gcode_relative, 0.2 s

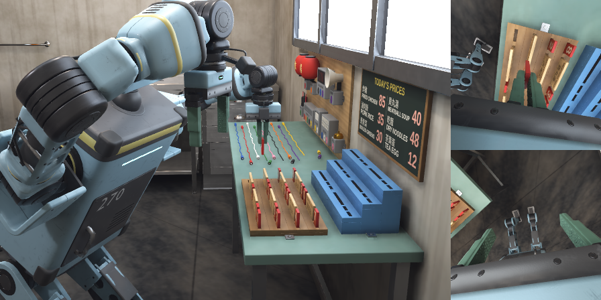R 415 -120 333, 0 0 -100, 0 -100 0, 110. L 300 509 160, 0 0 -100, 90 43 0, 7. Base. Camera 795 -901 541, -39 88 -27, 91 41 -1

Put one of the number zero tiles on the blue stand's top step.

T2 G91 G1 X40.4 Y-15.2 Z16.6 A0.5 B-1.0 C0.0 S0.0
